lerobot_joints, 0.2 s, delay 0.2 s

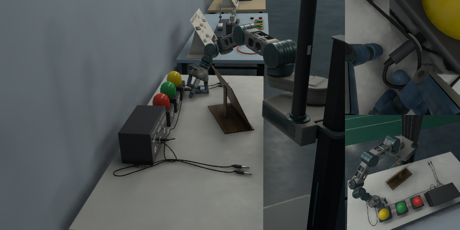R joints -27 22 76 51 -50 45 68, 665 320 6, -11 54 -84, 90 -31 -31, 26, tips 0 -52 157, -24 0 99, 0 -7 143, -21 0 125. Torso joints 589. Base. Camera -1146 994 833, 86 -27 -44, -32 -94 -6
{"j1.pos": -27.2, "j2.pos": 21.7, "j3.pos": 75.5, "j4.pos": 51.1, "j5.pos": -50.0, "j6.pos": 44.7, "j7.pos": 67.8, "grip.pos": 16, "thumb_x.pos": 0.0, "thumb_y.pos": -51.6, "thumb_z.pos": 157.1, "index_x.pos": -23.6, "index_y.pos": 0.0, "index_z.pos": 98.6, "middle_x.pos": 0.0, "middle_y.pos": -7.0, "middle_z.pos": 143.1, "ring_x.pos": -21.2, "ring_y.pos": 0.0, "ring_z.pos": 124.7, "t1.pos": 589.3, "forward.pos": 0.0, "left.pos": 0.0, "turn_left.pos": 0.0}

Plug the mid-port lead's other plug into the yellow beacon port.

{"j1.pos": -27.2, "j2.pos": 21.8, "j3.pos": 73.5, "j4.pos": 52.3, "j5.pos": -50.8, "j6.pos": 45.3, "j7.pos": 68.8, "grip.pos": 16, "thumb_x.pos": 0.0, "thumb_y.pos": -51.6, "thumb_z.pos": 157.1, "index_x.pos": -23.7, "index_y.pos": 0.0, "index_z.pos": 98.8, "middle_x.pos": 0.0, "middle_y.pos": -7.5, "middle_z.pos": 143.6, "ring_x.pos": -20.3, "ring_y.pos": 0.0, "ring_z.pos": 125.0, "t1.pos": 589.3, "forward.pos": 0.0, "left.pos": 0.0, "turn_left.pos": 0.0}
